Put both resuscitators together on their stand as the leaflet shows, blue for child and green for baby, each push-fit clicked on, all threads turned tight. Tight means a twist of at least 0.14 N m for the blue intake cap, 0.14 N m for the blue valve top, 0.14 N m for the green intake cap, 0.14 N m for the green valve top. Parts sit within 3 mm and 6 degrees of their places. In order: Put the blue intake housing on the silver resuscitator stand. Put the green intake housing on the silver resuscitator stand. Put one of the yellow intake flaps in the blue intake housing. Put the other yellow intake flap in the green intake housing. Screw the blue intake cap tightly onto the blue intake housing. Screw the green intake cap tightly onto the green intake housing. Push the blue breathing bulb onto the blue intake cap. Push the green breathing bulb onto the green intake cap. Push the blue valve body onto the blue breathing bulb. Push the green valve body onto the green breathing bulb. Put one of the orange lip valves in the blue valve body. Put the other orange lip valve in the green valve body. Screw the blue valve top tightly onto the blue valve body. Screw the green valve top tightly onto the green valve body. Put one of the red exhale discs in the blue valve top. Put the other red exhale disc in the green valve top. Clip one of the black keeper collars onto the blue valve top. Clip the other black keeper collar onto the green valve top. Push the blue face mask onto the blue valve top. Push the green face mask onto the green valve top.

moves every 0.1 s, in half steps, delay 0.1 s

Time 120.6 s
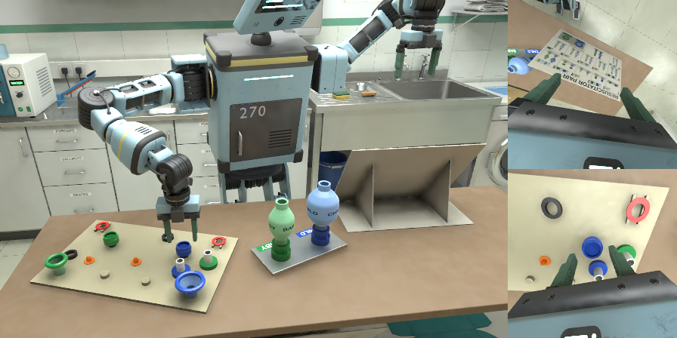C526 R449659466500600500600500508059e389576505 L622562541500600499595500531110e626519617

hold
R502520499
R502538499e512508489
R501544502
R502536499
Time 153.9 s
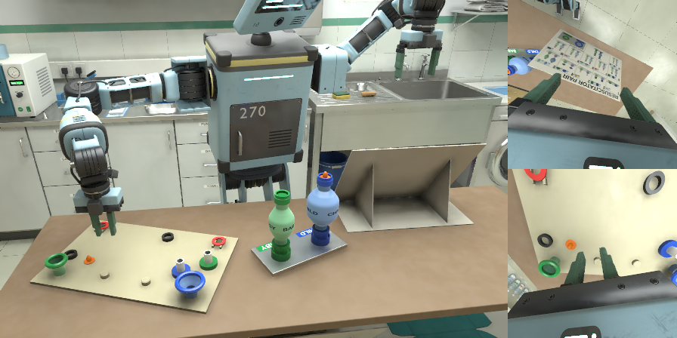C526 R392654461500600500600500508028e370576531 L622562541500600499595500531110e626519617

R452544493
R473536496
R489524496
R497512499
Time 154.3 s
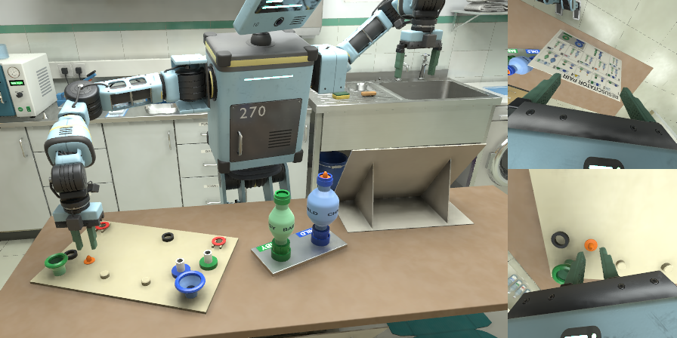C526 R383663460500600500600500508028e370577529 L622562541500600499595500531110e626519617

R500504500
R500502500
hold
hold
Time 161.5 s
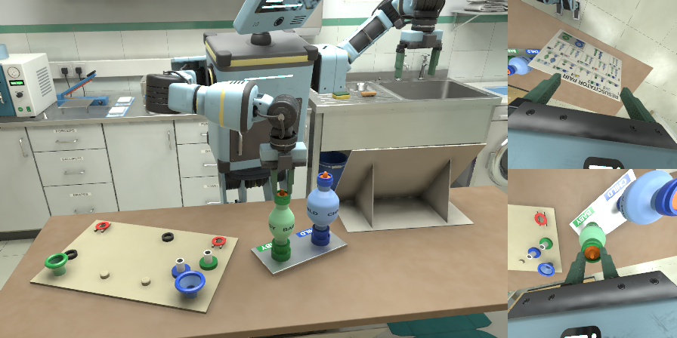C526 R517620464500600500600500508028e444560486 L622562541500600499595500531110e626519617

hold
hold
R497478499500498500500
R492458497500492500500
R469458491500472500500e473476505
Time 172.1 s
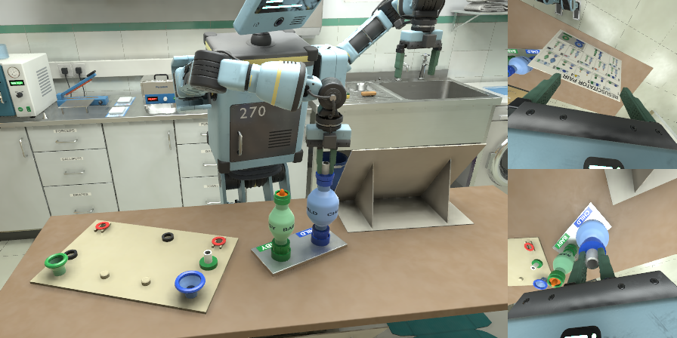C526 R548614481501600500599499485021e472549493 L622562541500600499595500531110e626519617

R500512500500610500511e506486508
R500506500500572500500
R500500500500520500500
R500498500500458500500
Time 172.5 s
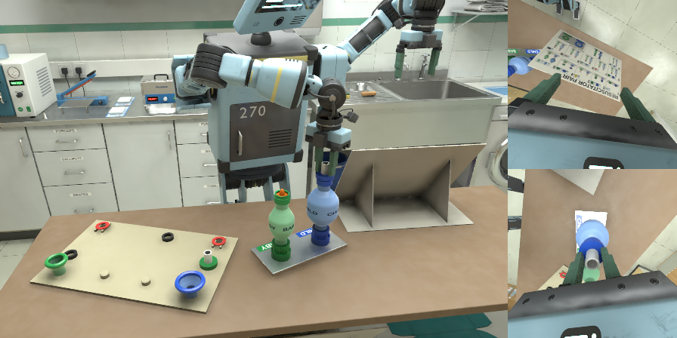C526 R548615481500600499571499429032e473546495 L622562541500600500595500531110e626519617

R500498500500410500500e496514493
R500498500500390500500
R500500500500386500500e496518493
R499502498500386500500
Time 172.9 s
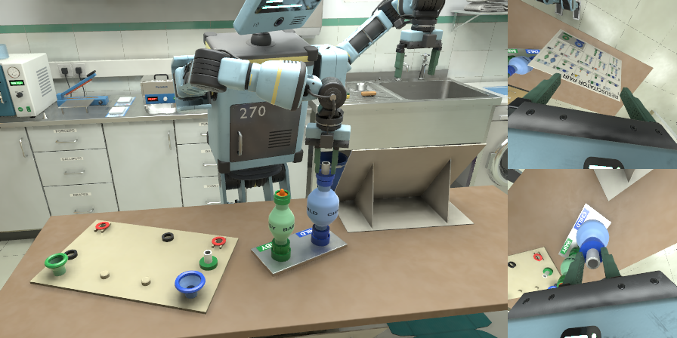C526 R548614481500600500600500496032e472549493 L622562541500600499595500531110e626519617

R502500499500386500500
R500502500500386500500e499516494
R500500500500386500500
R500502500500386500500
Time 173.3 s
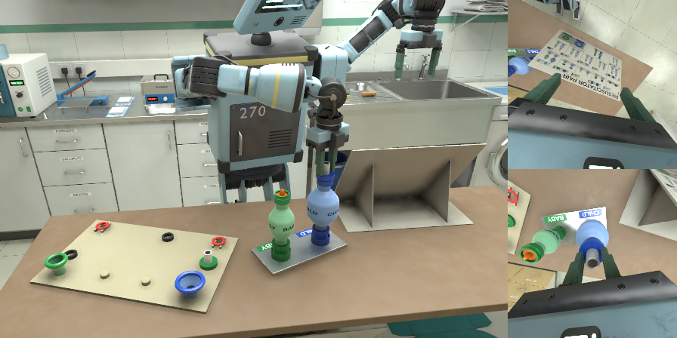C526 R548614481501600500569500573032e472553492 L622562541500600499595500531110e626519617

R500502500500384500500e500514496
R500502500500386500500
R500500500500386500500
R500500500500386500500e499510498
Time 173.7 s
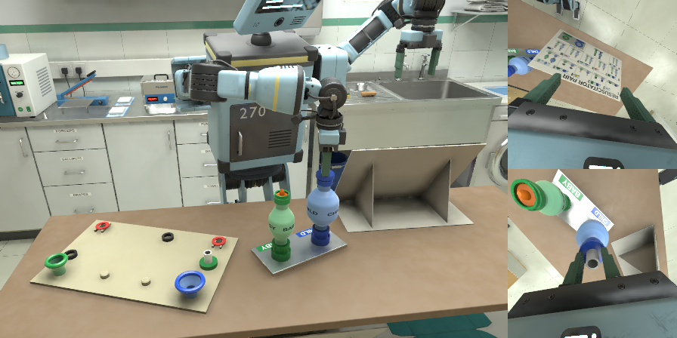C526 R548614481500600500491500600032e471556491 L622562541500600499595500531110e626519617

R500500500499386498500
R500502500499386498500
R500504500498384501500e501510497
R500500500498386501500
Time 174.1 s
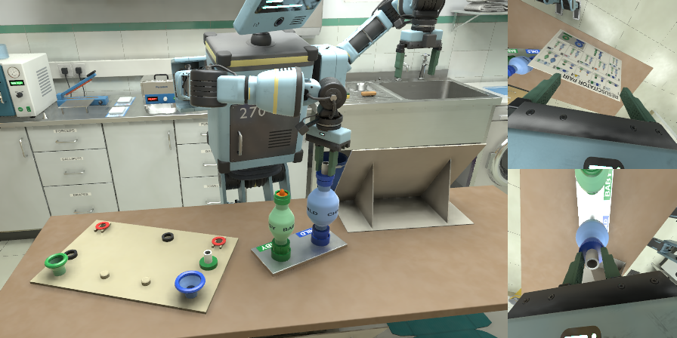C526 R548614481501600500426501567032e471558490 L622562541500600499595500531110e626519617

R500500500500386500500
R500500500500386500500e500508500
R500502500500392500500
R500502500500426500500
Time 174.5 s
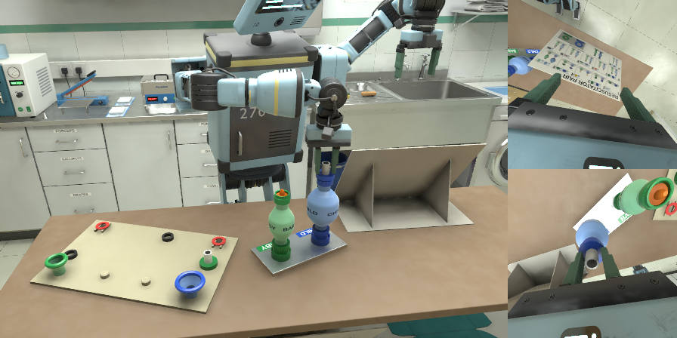C526 R548614481500600500402500480032e471560490 L622562541500600499595500531110e626519617

R500504500500460500468
R502500499499484498500
hold
hold
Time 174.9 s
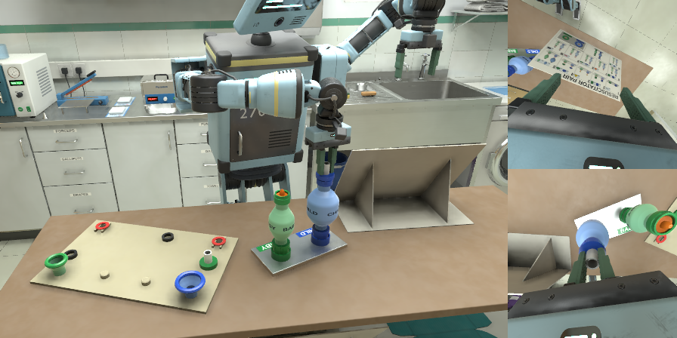C526 R548614481501600500408500462021e471561490 L622562541500600499595500531110e626519617

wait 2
R500506500
R500512500500508500500
R500512500500548500500e500498500
R500512500502592499500e500494500
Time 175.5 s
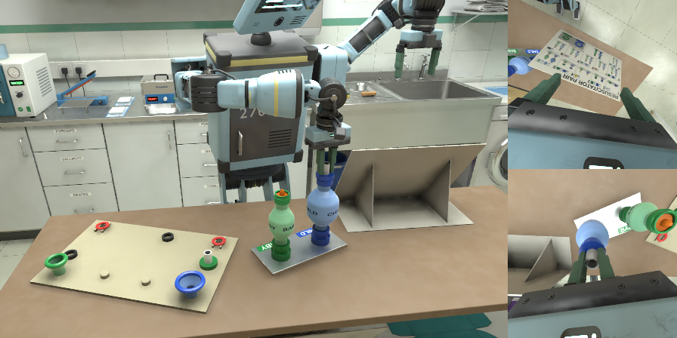C526 R548615481501600499403500476021e471561490 L622562542500600499595500531110e626519617

R500512500502612499500e500494500
R500512500502616499500e500496500
R500512500503618501500e500496500
R500512500503618501500e500496500
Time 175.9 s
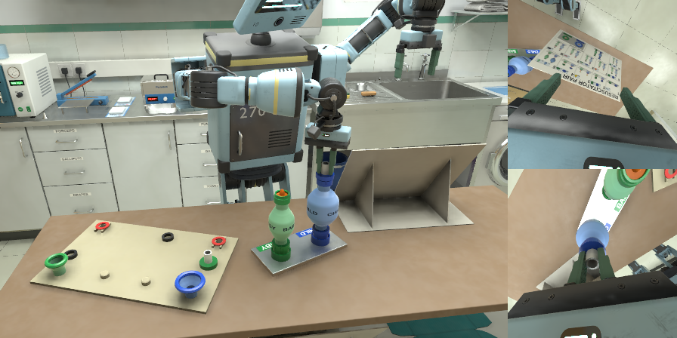C526 R548615481501600500417501556021e471558490 L622562541500600500595500531110e626519617

R500512500500618500500e500496500
R500512500500618500500e501494502
R500512500502618499500e501494502
R500512500502616499500e501494502
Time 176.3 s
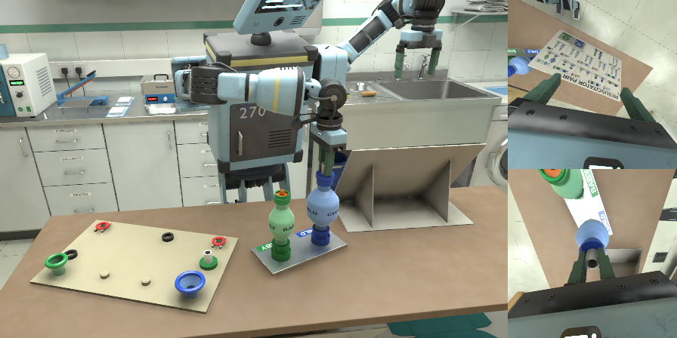C526 R548615481501600499489501599021e471556491 L622562542500600499595500531110e626519617

R500512500502618499500e501492502
R500512500500618500500e501492502
R500512500500618500500e503492501
R500512500502618499500e501490502
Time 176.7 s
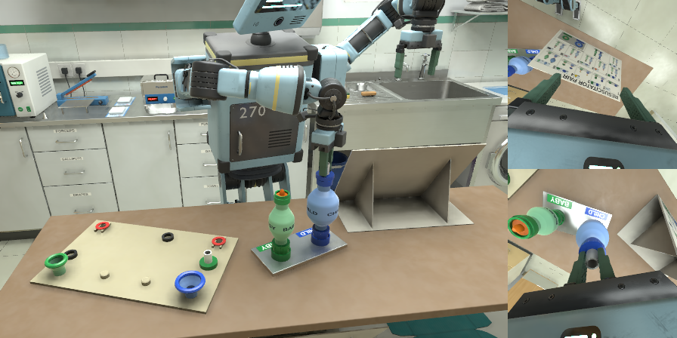C526 R548615481500600499569500573021e472554492 L622562541500600500595500531110e626519617

R500512500502618499500e502488504
R500512500500616500500e504488504
R500514500500618500500e504488504
R499512498502618499500e503488505
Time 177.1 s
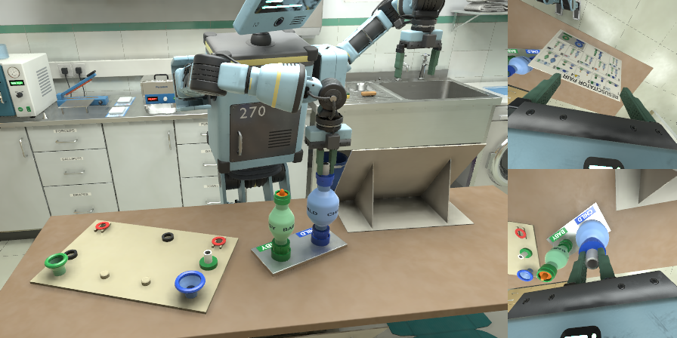C526 R548615481500600499600499495021e472550493 L622562541500600499595500531110e626519617

R499514498502616499500e503488505
R500512500500610500511e505486506 L501500497
R500506500500572500500e504490504
R500500500500518500500
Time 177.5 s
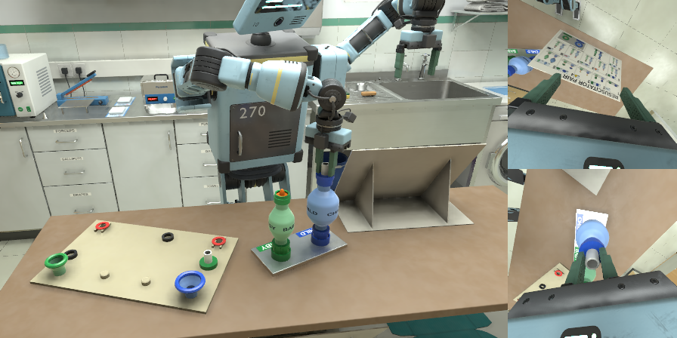C526 R548615481500600499571499430031e473547494 L622562541500600500595500531110e626519617

R500498500500458500500
R500498500500412500500
R500500500500390500500e496516493
R500500500500386500500
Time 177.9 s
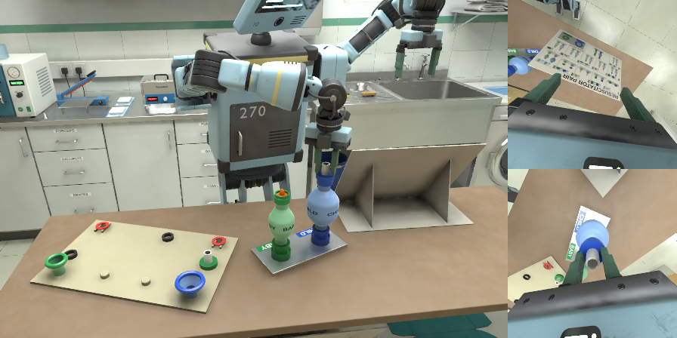C526 R548615481500600500597499475032e473549493 L622562541500600499595500531110e626519617

R500500500500386500500
R499502498500386500500e497516495
R499502498500386500500
R500500500500386500500
